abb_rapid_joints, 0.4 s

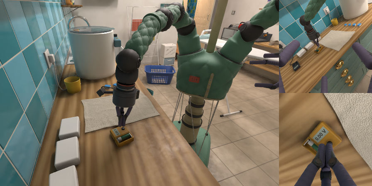R joints 4 61 24 27 154 -58 53, 761 -231 56, 17 -5 -98, -73 -68 -9, 2. L joints 26 23 19 96 62 79 36, 515 164 275, 19 -97 -13, -98 -19 0, 102. Torso joints 287. Camera 1120 18 452, -77 -38 -51, -45 89 2
T_ROB_R: MoveAbsJ [4.2,60.8,23.8,27.4,154.3,-58.5,53.1], vmax, fine, tool0;
T_ROB_R: g_MoveTo 1.9;
T_ROB_L: MoveAbsJ [26.4,23.4,19.2,96.4,62.0,78.5,36.0], vmax, fine, tool0;
T_ROB_L: g_MoveTo 102.0;
Set_torso [287.0];

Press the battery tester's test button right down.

T_ROB_R: MoveAbsJ [4.4,61.8,23.7,27.1,154.1,-57.9,53.2], vmax, fine, tool0;
T_ROB_R: g_MoveTo 0.0;
